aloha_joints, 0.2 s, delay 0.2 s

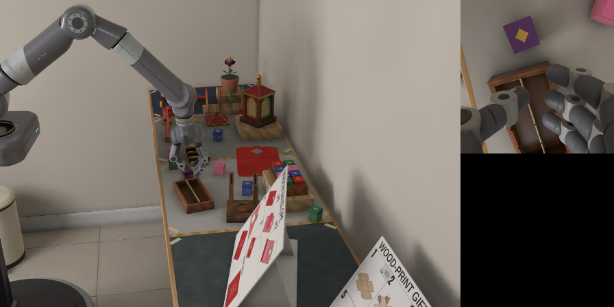R joints -13 47 -11 89 6 48 -21, 693 74 92, 8 8 -99, 100 1 8, 16, tips 0 -21 176, 30 19 178, 0 18 178, -30 18 178. Torso joints 793. Base. Camera 775 -1816 1087, 3 89 -45, 100 -3 0
[-0.224, 0.815, -0.195, 1.553, 0.105, 0.835, -0.368, 0.10, 0.000, -0.021, 0.176, 0.030, 0.019, 0.178, 0.000, 0.018, 0.178, -0.030, 0.018, 0.178, 0.793, 0.000, 0.000, 0.000]

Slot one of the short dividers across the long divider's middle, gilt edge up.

[-0.372, 0.846, -0.303, 1.515, 0.139, 0.871, -0.039, 0.10, 0.000, -0.021, 0.175, 0.030, 0.019, 0.178, 0.000, 0.019, 0.178, -0.030, 0.019, 0.178, 0.793, 0.000, 0.000, 0.000]
